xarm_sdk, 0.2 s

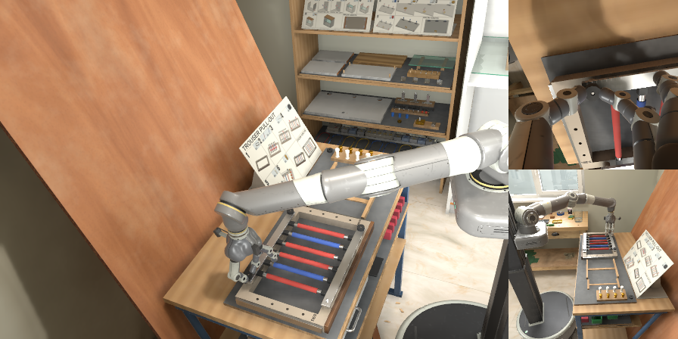R 765 260 942, -2 -4 -100, -43 -90 4, 17, tips 0 -22 175, 30 94 177, 0 19 177, -30 94 176. Base. Camera 372 1226 2060, 26 -78 -58, -97 -23 -12
arm.set_servo_cartesian([764.7, 260.0, 942.5, 177.5, -0.1, -25.6])
arm.set_gripper_position(95)
arm.move_thumb(0.0, -21.9, 174.7)
arm.move_index(30.3, 94.1, 176.5)
arm.move_middle(0.0, 18.5, 177.0)
arm.move_ring(-30.3, 93.7, 176.5)
base.move(0.0, 0.0, 0.0)

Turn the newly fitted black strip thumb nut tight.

arm.set_servo_cartesian([764.2, 259.0, 943.7, 177.5, -0.1, -28.5])
arm.set_gripper_position(13)
arm.move_thumb(0.0, 1.7, 163.8)
arm.move_index(30.3, 93.7, 176.7)
arm.move_middle(0.0, -17.5, 158.0)
arm.move_ring(-30.3, 94.4, 176.6)
